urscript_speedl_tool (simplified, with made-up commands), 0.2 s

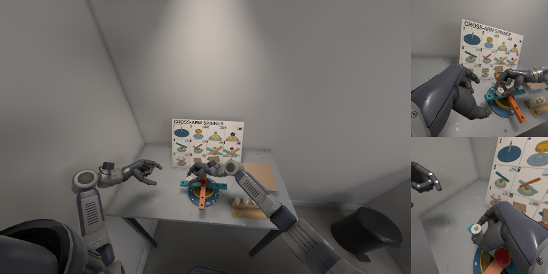R -76 601 380, -68 66 -33, -43 1 90, 9, tips 15 30 124, 15 63 125, 7 45 62, -10 43 55, -22 41 51. L -214 518 347, 81 59 -5, -7 0 -100, 41, tips 15 -8 125, 15 -85 126, 6 -43 74, -10 -41 66, -21 -39 60. Base. Camera 710, 0 65 76, 100 0 0

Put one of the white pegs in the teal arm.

right: speedl(in_tool([0.000, 0.003, -0.001, 0.00, 0.00, 0.00]), a=5)
right: rq_move(255)
right: set_thumb([0.000, 0.000, 0.000])
right: set_index([0.000, 0.000, 0.000])
right: set_middle([0.000, 0.000, 0.000])
right: set_ring([0.000, 0.000, 0.000])
right: set_little([0.000, 0.000, 0.000])
left: speedl(in_tool([0.000, 0.000, 0.000, 0.00, 0.00, 0.00]), a=5)
left: rq_move(147)
left: set_thumb([0.000, 0.000, 0.000])
left: set_index([0.000, 0.000, 0.000])
left: set_middle([0.000, 0.000, 0.000])
left: set_ring([0.000, 0.000, 0.000])
left: set_little([0.000, 0.000, 0.000])
set_base([0.000, 0.000, 0.00])
